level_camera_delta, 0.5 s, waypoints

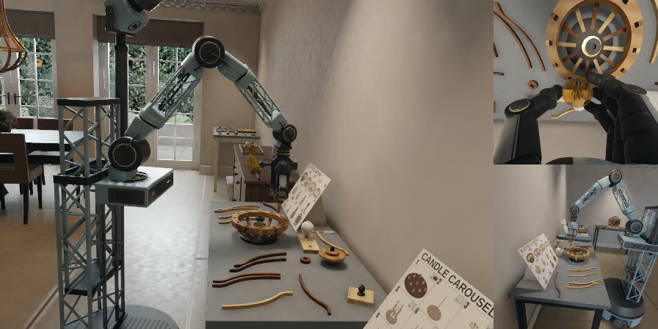R 172 460 1642, 0 100 -3, -3 3 100, 50, tips 0 -34 176, 30 27 177, 0 39 179, -30 28 177. Base. Camera 674, 1 20 98, 100 -5 0

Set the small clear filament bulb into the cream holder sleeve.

R468500516500415499485t500508498i500500500m500485497r500499500 B500500500
